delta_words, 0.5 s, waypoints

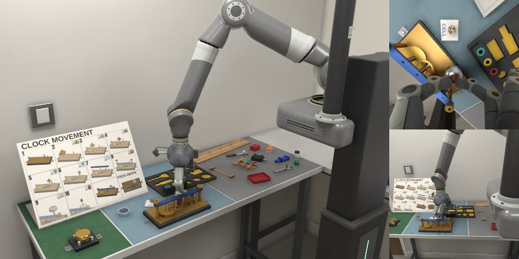R -51 663 1221, 0 100 0, 9 0 100, 4, tips 0 -16 159, 30 122 159, 0 11 161, -30 125 157. Camera 1599, 0 34 94, 100 0 0

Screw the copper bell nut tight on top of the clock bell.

R right 1 down 20 tipaway 0 close 4t500503498i500499500m500494497r500494505
